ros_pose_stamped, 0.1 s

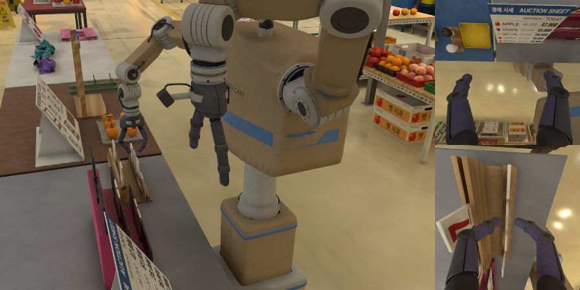R 260 -542 105, -1 1 -100, -100 6 1, 24, tips 0 -20 146, 0 20 146. L 311 351 511, 0 0 -100, 0 -100 0, 126, tips 0 75 146, 0 -74 147. Base. Camera 580 1020 888, -35 -83 -44, -92 39 2
right_pose: {position: {x: 0.2597, y: -0.5421, z: 0.1055}, orientation: {x: -0.686, y: 0.728, z: 0.006, w: 0.001}}
right_gripper: {position: 0.0241}
right_thumb: {thumb_x: 0.0000, thumb_y: -0.0204, thumb_z: 0.1455}
right_index: {index_x: 0.0000, index_y: 0.0202, index_z: 0.1464}
left_pose: {position: {x: 0.3111, y: 0.3514, z: 0.5114}, orientation: {x: -1.000, y: 0.000, z: 0.001, w: 0.001}}
left_gripper: {position: 0.1261}
left_thumb: {thumb_x: 0.0000, thumb_y: 0.0745, thumb_z: 0.1460}
left_index: {index_x: 0.0000, index_y: -0.0741, index_z: 0.1465}
base: {forward: 0.0000, left: 0.0000, turn_left: 0.000}

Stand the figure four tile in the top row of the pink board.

right_pose: {position: {x: 0.2602, y: -0.5460, z: 0.0867}, orientation: {x: -0.686, y: 0.728, z: 0.002, w: 0.002}}
right_gripper: {position: 0.0248}
right_thumb: {thumb_x: 0.0000, thumb_y: -0.0205, thumb_z: 0.1455}
right_index: {index_x: 0.0000, index_y: 0.0212, index_z: 0.1465}
left_pose: {position: {x: 0.3118, y: 0.3518, z: 0.5110}, orientation: {x: -1.000, y: 0.000, z: 0.001, w: 0.001}}
